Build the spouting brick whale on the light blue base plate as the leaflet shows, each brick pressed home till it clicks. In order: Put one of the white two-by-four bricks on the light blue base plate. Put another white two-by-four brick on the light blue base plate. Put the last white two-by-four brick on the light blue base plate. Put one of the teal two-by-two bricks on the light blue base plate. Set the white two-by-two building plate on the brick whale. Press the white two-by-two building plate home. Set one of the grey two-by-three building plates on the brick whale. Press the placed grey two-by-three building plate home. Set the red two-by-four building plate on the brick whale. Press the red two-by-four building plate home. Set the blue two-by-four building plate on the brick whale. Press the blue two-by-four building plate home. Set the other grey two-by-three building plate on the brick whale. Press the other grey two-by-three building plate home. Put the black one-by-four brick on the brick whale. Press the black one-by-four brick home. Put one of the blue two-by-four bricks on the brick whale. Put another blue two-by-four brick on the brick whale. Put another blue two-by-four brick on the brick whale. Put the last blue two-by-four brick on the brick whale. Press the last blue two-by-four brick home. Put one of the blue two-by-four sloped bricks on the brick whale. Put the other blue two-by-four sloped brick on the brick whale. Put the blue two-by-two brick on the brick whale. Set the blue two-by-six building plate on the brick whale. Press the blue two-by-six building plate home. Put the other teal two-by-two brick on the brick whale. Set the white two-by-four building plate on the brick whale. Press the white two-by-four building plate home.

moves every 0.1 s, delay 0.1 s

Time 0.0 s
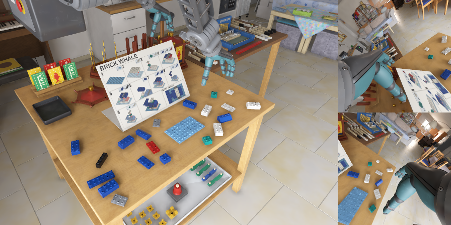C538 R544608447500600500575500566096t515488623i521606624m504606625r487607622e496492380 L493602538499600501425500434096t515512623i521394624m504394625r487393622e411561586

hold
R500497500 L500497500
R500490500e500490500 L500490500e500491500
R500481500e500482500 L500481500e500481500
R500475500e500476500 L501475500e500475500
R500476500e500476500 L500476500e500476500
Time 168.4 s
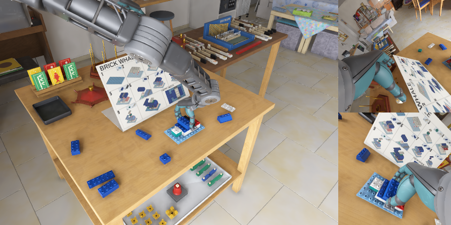C538 R521668457501600499435501576057t514507624i524580625m507580625r490543556e490558402 L464589511499600501425500434096t515512623i521394624m504394625r487393622e382548560

R498505499
R498509498t505542491
R496513497499499500500
R494517495
R494516495
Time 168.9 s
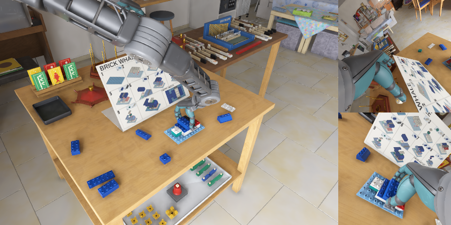C538 R521670457501600499434501575057t515507624i524580625m507579624r490543556e490559403 L464589511499600501425500434096t515512623i521394624m504394625r487393622e382548560

hold
hold
Rt503542491i498479496m499481496
R494513494499500501500
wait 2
R497506498t501522498i499489499m500490498
R499499500500499500500t501500500i500499500m500499500
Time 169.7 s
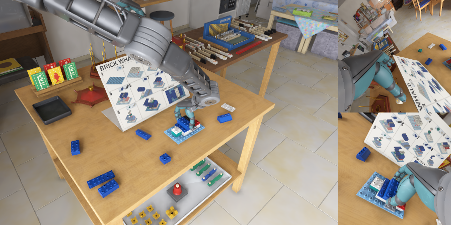C538 R521670457501600499435501576057t514507624i524579625m507579624r490543556e489560403 L464589511500600501425500434096t515512623i521394624m504394625r487393622e382548560

R500498501t500498500i500502500m500502500
Rt500497500i500504500m500504500
Rt500493499i500511500m500511500r500499502
R500498501t500491500i500514500m500513501r500498506
R499496500t500496500i500510500r500497507
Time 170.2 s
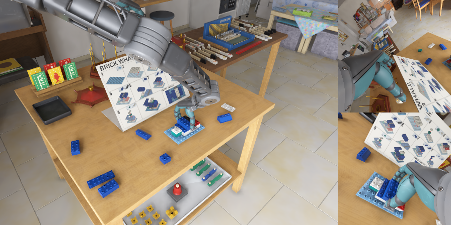C538 R521669457501600499434501575068t515502624i524585625m507585624r490543556e490559403 L464589511499600501425500434096t515512623i521394624m504394625r487393622e382548560

R500492500i500504500r500498506
R501486499t500503500r500499504
R500482498r500500503
R493481490500497500500
R483485481500492500500
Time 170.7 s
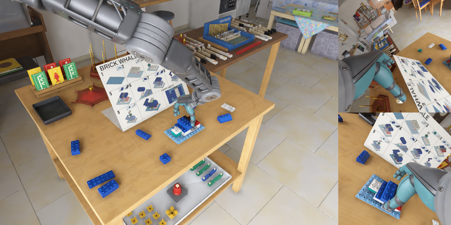C538 R521664457501600499434501575081t515499624i524595625m507594625r490540565e492555399 L464589511499600501425500434096t515512623i521394624m504394625r487393622e382548560

R473493469500484500500
R466500461500478500500
R463503457500475501500
R462504456500474501500
R463505457500474501500e497490480
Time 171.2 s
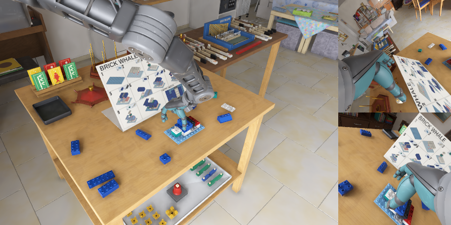C538 R507661442501600500416501554080t515499624i524595625m507594625r490540566e492548386 L464589511499600500425500434096t515512623i521394624m504394625r487393622e382548560

R463505457500475501500e498490483
R463504458500475501500
R463504457500474500500
R463505457500474500500
R463505457500475501500
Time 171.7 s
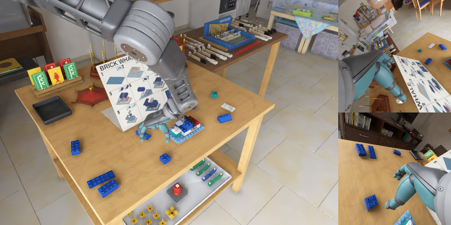C538 R489663421501600501401501512080t515499624i524595625m507594625r490540566e491543376 L464589511499600500425500434096t515512623i521394624m504394625r487393622e382548560

R463505458499475501500
R463504458499475500500e492498483
R463504458500474500500e491499482
R463504456500474501500e489501481
R463505457499475501500e490502484
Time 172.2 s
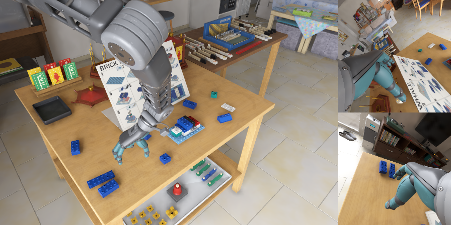C538 R470666399501600501405501469080t515499624i524595625m507594625r490540566e487541367 L464589511499600501425500434096t515512623i521394624m504394625r487393622e382548560

R464506459499476500500e489503484
R470507466500478500500
R477508474500482500500
R487509485500489500500
R493509493
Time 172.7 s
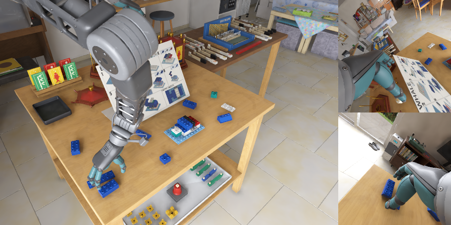C538 R454669380500600500425500434080t515499624i524595625m507594625r490540566e483543361 L464589511499600500425500434096t515512623i521394624m504394625r487393622e382548560

R498506497
hold
hold
hold
R500509500t501505501i500498500m500498500
R500517501t501513501i500494501m499494500r500500498
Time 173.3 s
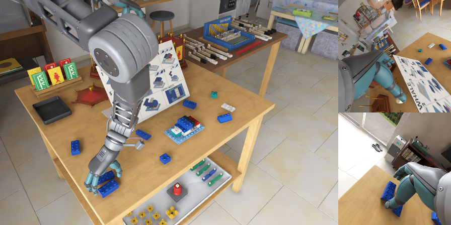C538 R452671379500600500427500432080t515499624i524595625m507594625r490540566e483545362 L464589511499600501425500434096t515512623i521394624m504394625r487393622e382548560

R499518501t500506500i500498500m500498500r499500500
R499512501t500512500i500494500m500494500r500500498
R500506499t500494499i500501499m500501500r500500501
Rt500493500
hold
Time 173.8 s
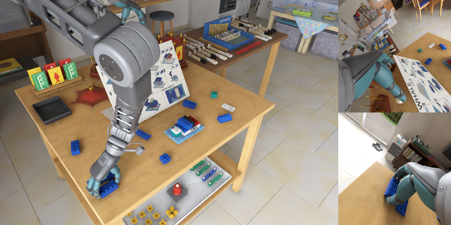C538 R452678379500600500427500432063t515510625i524589625m506589625r490540565e483550366 L464589511499600501425500434096t515512623i521394624m504394625r487393622e382548560

Ri500501500
hold
Rt500504500i500494500m500495500
hold
Ri500494500m500495500
Rt500504500i500494500m500495500
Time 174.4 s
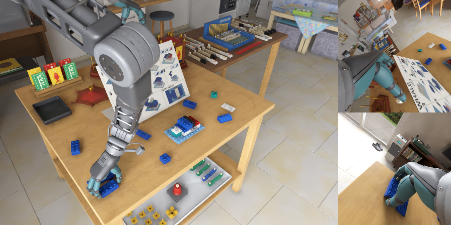C538 R452678379500600500427500432066t515505625i524586625m506587625r490540566e483550366 L464589511499600501425500434096t515512623i521394624m504394625r487393622e382548560

Ri500494500m500495500
Rt500504500i500495500m500495500
Rt500499500i500499500m500499500
Rt500505500i500498500m500499500r500500499
R500498500r500500497
R500494500
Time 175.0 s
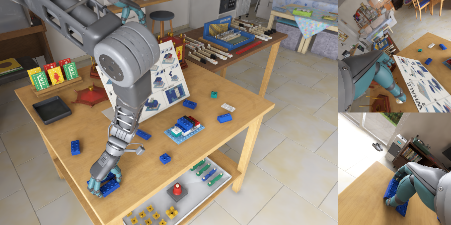C538 R452678379500600500427500432062t515506625i524582625m506583625r490540566e483549366 L464589511499600501425500434096t515512623i521394624m504394625r487393622e382548560

R500488500m500498500r500500497
R500480500r500501498
R505477505500502500500r500501498
R513477515500506500500
R523483526500513500500
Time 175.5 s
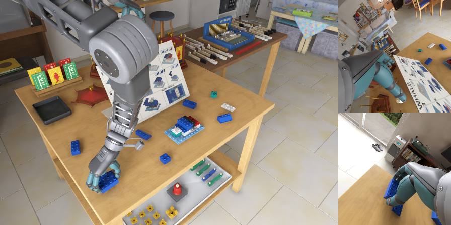C538 R452671379500600500426500432061t515507625i524582625m506583626r490541561e483544361 L464589511499600501425500434096t515512623i521394624m504394625r487393622e382548560

R528488533500521500500
R531493536500526500500
R531495537500528500500
R532496538500528500500
R532496538500528500500
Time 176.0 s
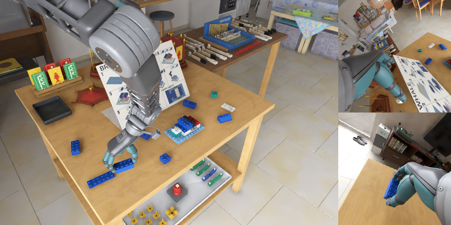C538 R466665395500600500408500462061t515507625i524582625m506583626r490541561e484542362 L464589511499600501425500434096t515512623i521394624m504394625r487393622e382548560

R532495537500528500500e507502512
R532495537500528500500
R532495537500528500500
R531496538500528500500
R531496538500528500500
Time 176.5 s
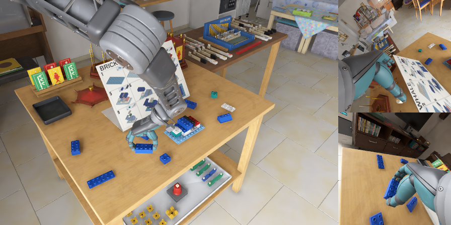C538 R482662414500600500400500510061t515507625i524582625m506583626r490541561e487543367 L464589511499600501425500434096t515512623i521394624m504394625r487393622e382548560

R531496537500528499500
R532497537500528499500
R531498536500528500500
R530498536501527500500
R528499533501524499500
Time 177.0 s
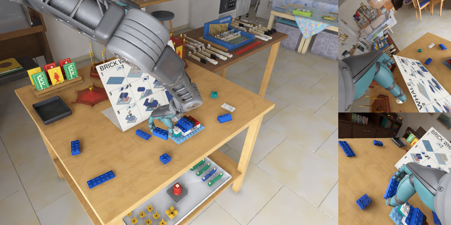C538 R497660432499600499417500555061t515507625i524582625m506583626r490541561e489546373 L464589511499600501425500434096t515512623i521394624m504394625r487393622e382548560

R524500528500518499500
R518500522500510500500
R511500514
R505500506
R501500501500500499500t502505500m500498499
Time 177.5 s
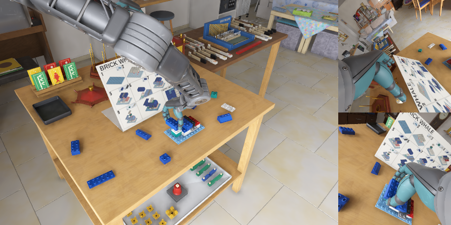C538 R508660445499600500434500575061t515507625i524582625m506583626r490541561e490550379 L464589511499600501425500434096t515512623i521394624m504394625r487393622e382548560

hold
hold
B501500500
Rt499504500i499497500 B510500500
B525500500
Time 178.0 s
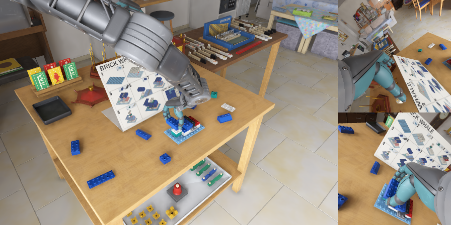C538 R508660446500600500434500575061t516507625i524582625m506583625r490541561e490549380 L464589511499600501425500434096t515512623i521394624m504394625r487393622e382548560

B541500500
B552500500
B556501500
B551501500
B538500500
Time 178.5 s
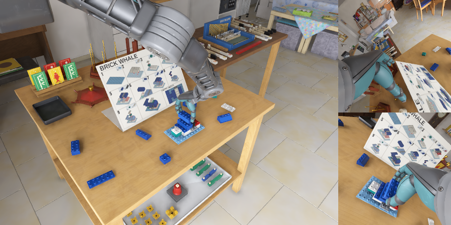C538 R523660458500600500434500575061t516507624i523582625m506583625r490541561e505549392 L479589524499600501425500434096t515512623i521394624m504394625r487393622e396548573

B520499500
hold
hold
R498501499
hold
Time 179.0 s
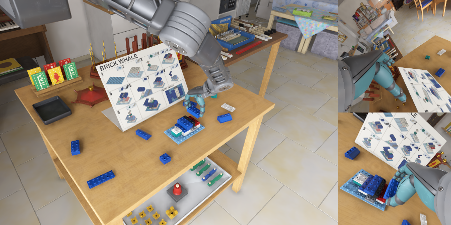C538 R531660465500600500434500575061t515507624i523582625m506583625r490541561e512549399 L486589531499600500425500434096t515512623i521394624m504394625r487393622e404548580

hold
hold
R498507500500501501500
R498514500499502502500t499514499i500493499m500494499
R497517500t500528497i500486499m500488498r500500499
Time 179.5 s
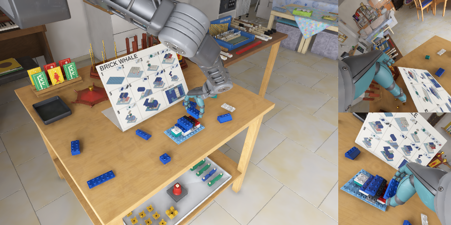C538 R530662465499600500435500576060t515507624i523582625m506583625r490541561e512550399 L486589531499600501425500434096t515512623i521394624m504394625r487393622e404548580

R498514501t502542491i499479497m499481495r500501498
R499510500r500501497
R500506500t504542490i498478496m499479495
Rr500501498
Rr500501498
